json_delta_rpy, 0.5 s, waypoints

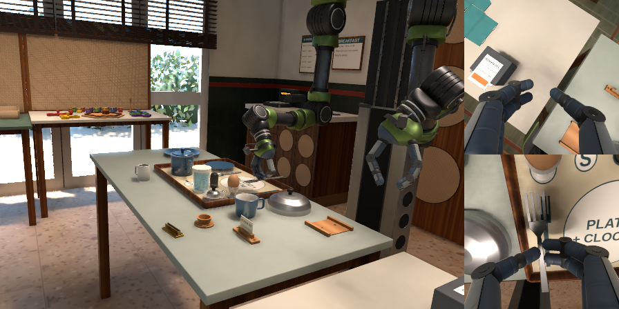R 419 -111 62, -1 1 -100, 1 -100 -1, 3, tips 0 -10 129, 12 10 131, -12 10 131. L 482 453 231, 37 22 -90, 50 -87 0, 26, tips 0 22 145, 12 -21 146, -12 -21 147. Base. Camera 1174 932 448, -50 -84 -23, -87 50 5

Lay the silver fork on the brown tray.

{"right": {"position": {"x": 1.3, "y": -12.2, "z": -31.4}, "rotation": {"roll": -0.6, "pitch": -0.6, "yaw": 0.0}, "grip": 0.00, "thumb": {"thumb_x": 0.0, "thumb_y": 6.1, "thumb_z": -3.7}, "index": {"index_x": 0.0, "index_y": -4.9, "index_z": -2.7}, "middle": {"middle_x": 0.0, "middle_y": -4.9, "middle_z": -2.7}}, "left": {"position": {"x": 0.0, "y": 0.4, "z": -0.2}, "grip": 0.21, "thumb": {"thumb_x": 0.0, "thumb_y": 0.5, "thumb_z": -0.1}, "index": {"index_x": 0.0, "index_y": -0.7, "index_z": 0.0}, "middle": {"middle_x": 0.0, "middle_y": -0.8, "middle_z": 0.1}}, "base": {"forward": 0.1, "left": -0.1, "turn_left": 0.0}}
